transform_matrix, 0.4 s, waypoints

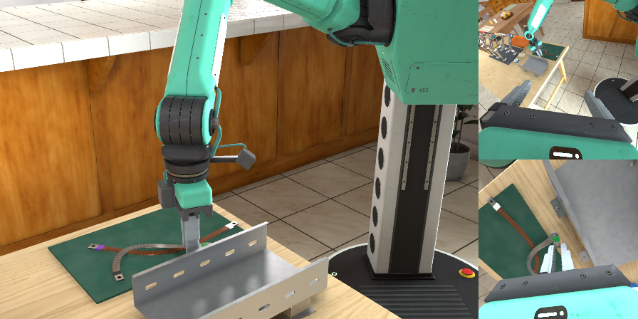R 619 -587 50, -1 0 -100, 95 32 -1, 12. L 595 -4 401, -20 -78 -59, -82 46 -34, 110. Camera 1401 -510 526, -92 0 -39, 0 100 0
right matrix: -0.317 0.948 -0.008 0.619 0.948 0.317 0.001 -0.587 0.004 -0.007 -1.000 0.050; gripper: 0.012
left matrix: -0.538 -0.820 -0.195 0.595 -0.420 0.462 -0.781 -0.004 0.731 -0.339 -0.593 0.401; gripper: 0.110

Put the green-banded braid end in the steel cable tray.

right matrix: 0.384 0.923 -0.007 0.627 0.923 -0.384 0.002 -0.594 -0.001 -0.007 -1.000 0.050; gripper: 0.010
left matrix: -0.539 -0.819 -0.195 0.595 -0.419 0.462 -0.782 -0.004 0.731 -0.340 -0.592 0.401
